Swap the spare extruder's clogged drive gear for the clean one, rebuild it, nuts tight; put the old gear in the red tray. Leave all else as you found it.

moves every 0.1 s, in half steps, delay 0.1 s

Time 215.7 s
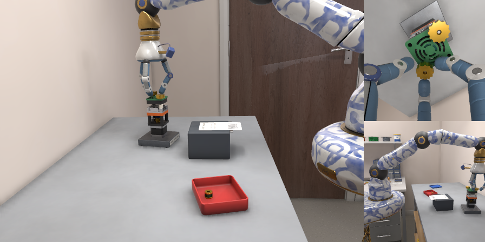C515 R474541498500600500409500458033t500476646i521512646m479512647e550474470

R499500498501386502500
R502500499499386502500
R502500499498388501500
R500500500500388500500
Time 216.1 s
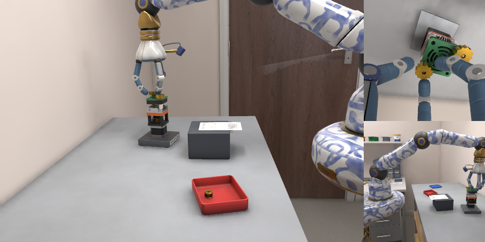C515 R474541498500600500470500404033t500476646i521512646m479512647e551475472

R500500500501390502500
R500498500501398502500
R501498502501410502500
R500500500498430501500
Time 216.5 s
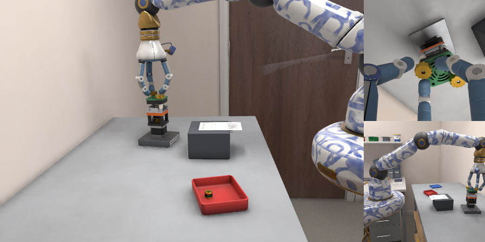C515 R474541498500600500544500410033t500476646i521512646m479512647e552475475

R500500500498454501500
R500500500500476500500
hold
hold
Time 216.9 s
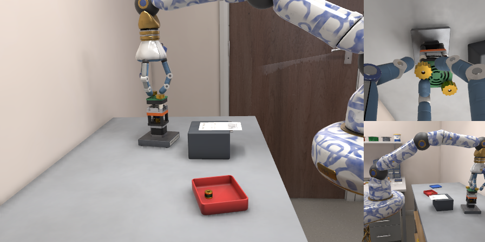C515 R474541498500600500563500422033t500476646i521512646m479512647e552476476

hold
Rt500502500i498499500m502499500
Rt500505500i496498500m504497500
R500500500500502500500m504497500
Rt500505500i496498500m505497500
Rt500500501i496498500m505498500
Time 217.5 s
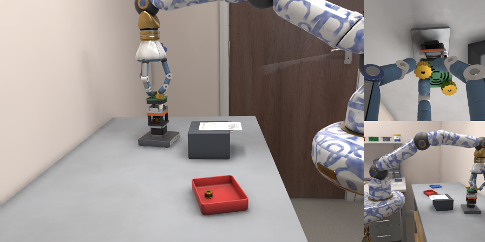C515 R474541498500600500562500422025t500479647i518511646m482510647e552476476

R500498500500504500500t500499500i496498500m501500500
R500500500500512500500i496498500m500500499
R500500500500524500500t500503499i499499500m503498499
R500500500500540500500t500507498i494497497m509495496
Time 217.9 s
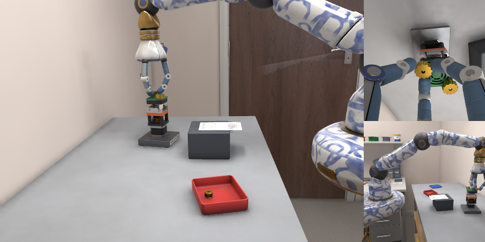C515 R474541498500600500557500418023t500479647i515509647m483510647e552476475

R500500500502556499500t500511496i490494494m513492494
R500500500502574499500t500509496m511492494
R501498502500588500500i491496495
R502498501499600498500t500509496i489495494m511491494
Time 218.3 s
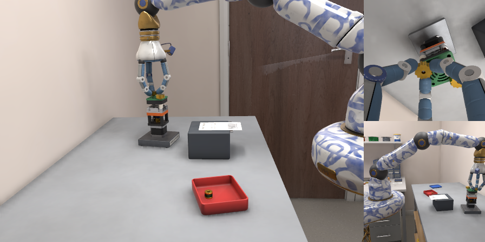C515 R474541498500600500514500401019t500481647i515508646m486510647e551475473

R502498501499608498500t500510496i488494494m512490493
R502498499501612498500t500511495i487494493m514489492
R502498499501612498500
R502498499499612498500
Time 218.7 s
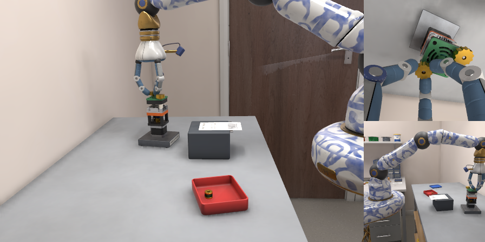C515 R474541498500600500439500421019t500482646i514508646m486510647e550474470

R502498501500612500500i487494493
R502498501501612498500
R502498499501612498500
R502498499499612498500
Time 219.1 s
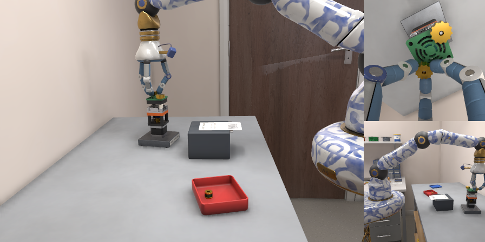C515 R474541498500600500400500491019t500482646i514509646m486511647e549474467

R502498499500612500500
R502498499499610498500
R502498499499610498500
R502498499501612498500i486494493m513487492
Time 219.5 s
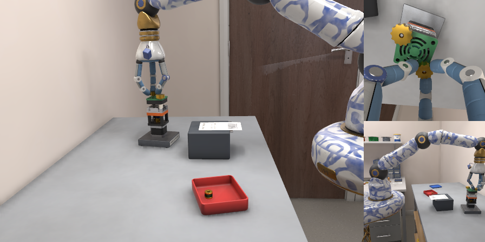C515 R474541498500600500426500567019t500482646i515509646m486511647e547475464

R502498499502612499500
R501498498500612500500
R501498498500612500500
R501498498499612498500
